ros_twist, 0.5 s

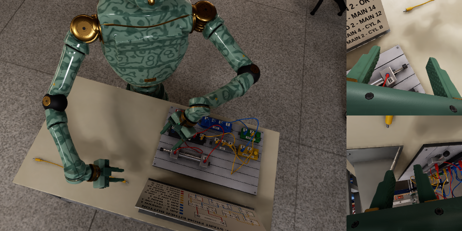R 568 -213 932, 9 75 -66, -99 13 2, 30. L 496 9 1072, 21 -54 -82, -93 -37 1, 72. Base. Camera 830 -143 2083, -39 17 -90, 23 97 9

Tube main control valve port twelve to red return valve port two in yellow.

right_twist: {linear: {x: 0.006, y: -0.014, z: -0.092}, angular: {x: 0.20, y: -0.05, z: -0.41}}
right_gripper: {position: 0.030}
left_twist: {linear: {x: 0.000, y: 0.000, z: 0.000}, angular: {x: 0.00, y: 0.00, z: 0.00}}
left_gripper: {position: 0.072}
cmd_vel: {linear: {x: 0.000, y: 0.000}, angular: {z: 0.000}}
